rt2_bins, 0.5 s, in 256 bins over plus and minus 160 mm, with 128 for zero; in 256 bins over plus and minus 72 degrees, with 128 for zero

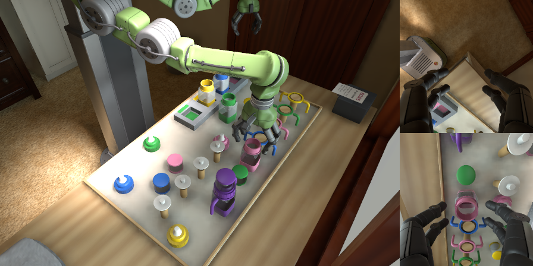R 649 -74 125, 0 0 -100, -100 -8 0, 72, tips 18 -44 147, 18 44 147, -18 44 147, -18 -44 147. L 264 485 141, 0 0 -100, 68 74 0, 66, tips 18 41 146, 18 -41 146, -18 -41 146, -18 41 146. Base. Camera 883 -626 760, -43 54 -72, 78 62 0

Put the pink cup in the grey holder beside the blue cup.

0 128 128 95 128 128 128 109 128 128 128 128 128 128 128 128 128 128 128 128 128 128 128 128 128 128 120 128 128 128 128 128 128 128 128 128 128 128 128 128 128 128
